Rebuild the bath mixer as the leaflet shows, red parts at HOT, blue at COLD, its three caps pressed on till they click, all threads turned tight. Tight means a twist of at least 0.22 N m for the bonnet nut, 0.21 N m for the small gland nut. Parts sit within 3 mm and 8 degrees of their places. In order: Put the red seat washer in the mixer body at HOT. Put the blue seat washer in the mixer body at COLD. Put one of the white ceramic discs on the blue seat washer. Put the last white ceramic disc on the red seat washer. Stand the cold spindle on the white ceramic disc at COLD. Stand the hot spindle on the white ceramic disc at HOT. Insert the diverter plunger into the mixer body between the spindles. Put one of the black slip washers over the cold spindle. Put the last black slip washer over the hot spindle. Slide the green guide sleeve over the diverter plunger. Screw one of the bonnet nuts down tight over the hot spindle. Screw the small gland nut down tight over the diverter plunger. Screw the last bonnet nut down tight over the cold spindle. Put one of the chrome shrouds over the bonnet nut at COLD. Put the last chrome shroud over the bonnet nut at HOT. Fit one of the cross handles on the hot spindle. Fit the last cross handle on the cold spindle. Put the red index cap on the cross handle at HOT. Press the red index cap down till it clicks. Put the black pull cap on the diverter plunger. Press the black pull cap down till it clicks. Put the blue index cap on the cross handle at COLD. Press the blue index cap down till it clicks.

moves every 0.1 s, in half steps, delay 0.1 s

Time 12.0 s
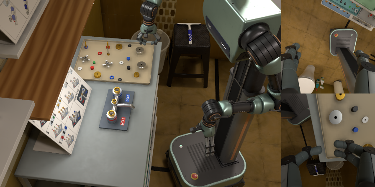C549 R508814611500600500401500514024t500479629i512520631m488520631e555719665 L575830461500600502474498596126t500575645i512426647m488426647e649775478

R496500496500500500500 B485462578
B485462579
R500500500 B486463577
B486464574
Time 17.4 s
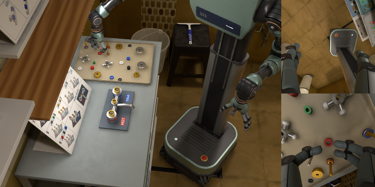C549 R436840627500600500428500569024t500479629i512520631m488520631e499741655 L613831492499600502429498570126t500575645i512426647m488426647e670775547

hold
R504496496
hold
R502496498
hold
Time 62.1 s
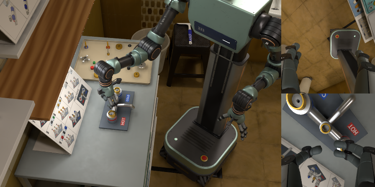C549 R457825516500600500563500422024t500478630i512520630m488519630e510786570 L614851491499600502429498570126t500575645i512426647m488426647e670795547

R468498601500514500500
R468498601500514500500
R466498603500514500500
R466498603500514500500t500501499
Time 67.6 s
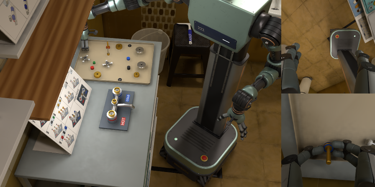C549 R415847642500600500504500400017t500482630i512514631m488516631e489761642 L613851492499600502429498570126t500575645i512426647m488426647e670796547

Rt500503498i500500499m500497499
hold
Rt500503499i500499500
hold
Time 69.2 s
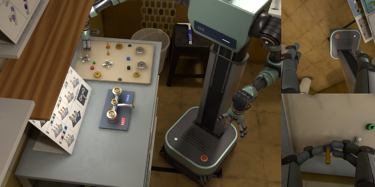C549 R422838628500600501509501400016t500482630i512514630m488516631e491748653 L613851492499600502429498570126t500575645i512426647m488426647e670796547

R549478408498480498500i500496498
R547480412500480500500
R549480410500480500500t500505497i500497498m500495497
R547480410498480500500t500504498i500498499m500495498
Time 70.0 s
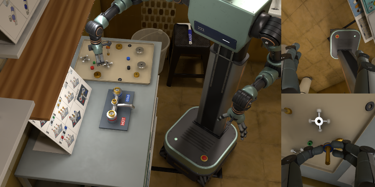C549 R442830588501600500539500408016t500482630i512514630m488516631e494764646 L613851492499600502429498570126t500575645i512426647m488426647e669796547

R549484410500480500500
R549486410500480500500
R549488410500480500500
R549488410500480500500
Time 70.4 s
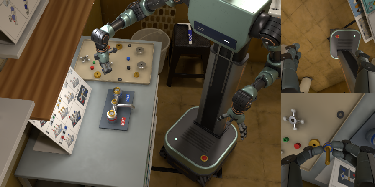C549 R450828571501600500550500414016t500482630i512514630m488516631e498778634 L613851492499600502429498570126t500575645i512426647m488426647e669796547

R542490422500480500500
R535496435500482500500
R526502454500484500500
R518504473500486500500
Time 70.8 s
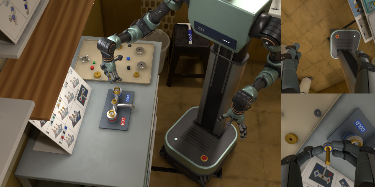C549 R460826552501600500564500423016t500482630i512514630m488516631e506792611 L613851491499600502428498570126t500575645i512426647m488426647e669796547

R509502487
hold
hold
hold
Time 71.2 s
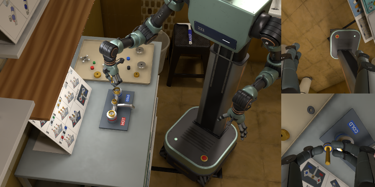C549 R461827549501600501567500426016t500482630i512514630m488516631e508793609 L613851492499600502428498570126t500575645i512426647m488426647e669795547

hold
hold
R500500504
hold
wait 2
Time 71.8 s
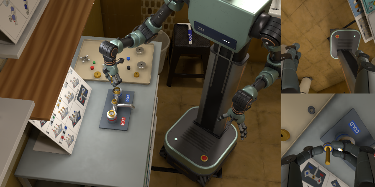C549 R461827550501600501567500426016t500482630i512514630m488516631e507792609 L613851491499600502428498570126t500575645i512426647m488426647e669796547

R502498500 L502498500
Re504496500 L502494500e500494498
Re506490502 L502488500e500488500
Re508486501 L502482502e500482500
R502500502e510482501 L502476502e500476500
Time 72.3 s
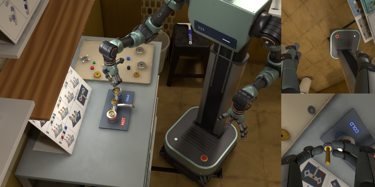C549 R461827550501600501567500426016t500482630i512514630m488516631e508791609 L613849491499600502428498570126t500575645i512426647m488426647e670793547

Re512478501 L502470502e500472500
Re514474499 L502466500e498466500
Re514470499 L502464500e498464500
Re514468499 L502462500e498462500
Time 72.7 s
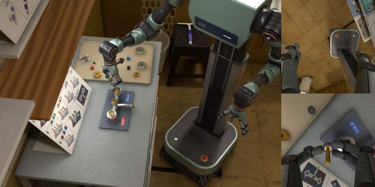C549 R461827550501600501567500426016t500482630i512514630m488516631e510787609 L613843491499600502428498570126t500575645i512426647m488426647e670788547

Re514468499 L502458502e500460500
R502498500e514468497 L502458502e500460500
R502498500498500502500e514466497 L502456500e500460500
Re512466497 L502458500e498460498
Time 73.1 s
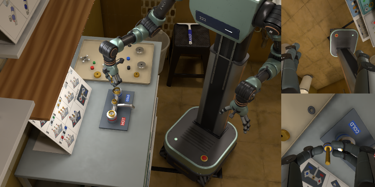C549 R461828550501600501567500426016t500482630i512514630m488516631e513780609 L613834491499600502429498570126t500575645i512426647m488426647e670780547

Re510466495 L502460502e498460500
Re509464493 L502462502e498460500
Re508466493 L500466500e498464500
Re506472494 L500470500e498470500
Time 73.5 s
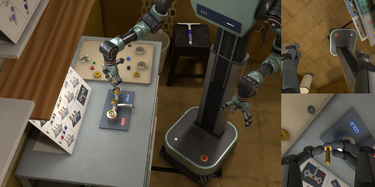C549 R461828550500600500567500426016t500482630i512514630m488516631e515772608 L614826491499600502428498570126t500575645i512426647m488426647e670771547

R502496502e504478494 L502476502e500476500
Re502484496 L502480502e502482500
L502484502e502488500
R502496500500500500500 Le500494500
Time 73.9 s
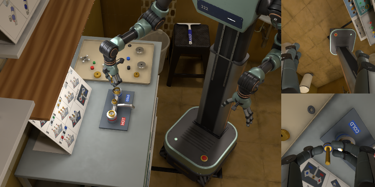C549 R461828550500600500567500426016t500482630i512514630m488516631e517766607 L613820491499600502428498570126t500575645i512426647m488426647e669765547

hold
hold
hold
R506496496
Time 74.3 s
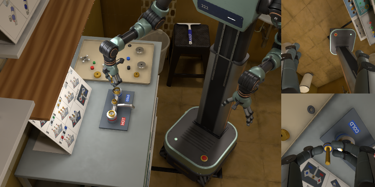C549 R461827550500600500567500426016t500482630i512514630m488516631e517766606 L613820491499600502429498570126t500575645i512426647m488426647e669764547

R513494485
R524492468
R531490455
R527496460
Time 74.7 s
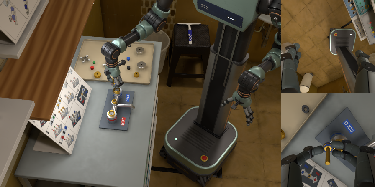C549 R465827543500600500567500426016t500482630i512514630m488516631e520768601 L613819492499600502429498570126t500575645i512426647m488426647e669764547

R520502472
R511502487
hold
Rm500495496
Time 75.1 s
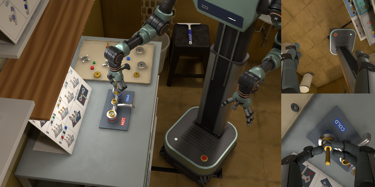C549 R468827539500600500567500426016t500482630i512514630m488516631e522768597 L613819491499600502428498570126t500575645i512426647m488426647e669764547

L502498502
hold
R502500502
R502504502
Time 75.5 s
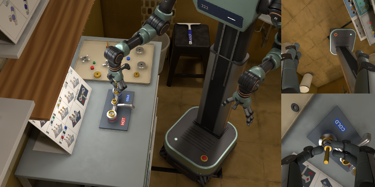C549 R468827539500600500567500426016t500482630i512514630m488516630e522768598 L613819491499600502428498570126t500575645i512426647m488426647e669764547

R502506504
R502506504m500495498
R502506504t500505497
R502506502
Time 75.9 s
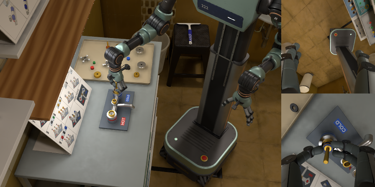C549 R468829540500600500567500426016t500482630i512514630m488516630e522768598 L613819491499600502428498570126t500575645i512426647m488426647e669764547

R502504500m500494498
R502502500
hold
hold
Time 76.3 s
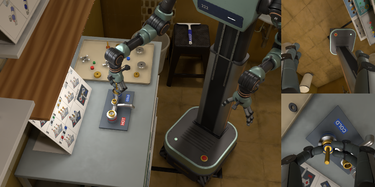C549 R468830540500600500567500426016t500482630i512514630m488516631e522768598 L613819491499600502429498570126t500575645i512426647m488426647e669764547

R500500502t500503499i500499500m500497499
Rt500500501i500499500m500499500
Rt500498500i500501500m500501500
Rt500497500i500503500m500503500
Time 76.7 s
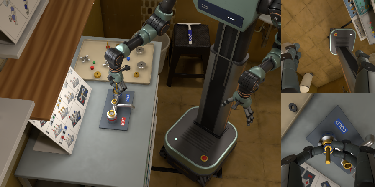C549 R468830540500600500567500426016t500482630i512514631m488516631e522768597 L613819491499600502429498570126t500575645i512426647m488426647e669764547

Rt500496500i500504500m500504500
hold
Rt500497501m500503500
Ri500502500
Rt500498501m500502500
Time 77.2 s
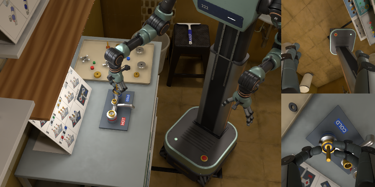C549 R468830540500600500567500426023t500478630i512517630m488520630e522768598 L613819491499600502429498570126t500575645i512426647m488426647e669764547

Rt500500499
Rt500501500
Rt500501500
hold
R502492500
R502480500
R500462502500500502500i500502500m500499500
R500444506i500501500
